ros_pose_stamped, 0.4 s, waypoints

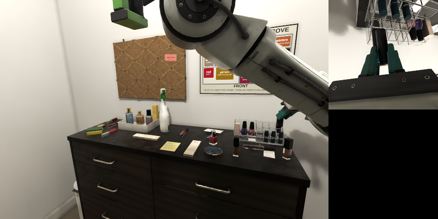R 939 -258 136, 61 35 -71, -50 86 0, 21. Base. Camera 16 -87 361, 88 43 -22, 43 -90 -5
pose: {position: {x: 0.9391, y: -0.2584, z: 0.1356}, orientation: {x: -0.241, y: 0.893, z: 0.099, w: 0.368}}
gripper: {position: 0.0214}
base: {forward: 0.0000, left: 0.0000, turn_left: 0.000}

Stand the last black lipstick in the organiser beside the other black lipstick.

pose: {position: {x: 0.9393, y: -0.2581, z: 0.0927}, orientation: {x: -0.240, y: 0.893, z: 0.098, w: 0.368}}
gripper: {position: 0.0151}
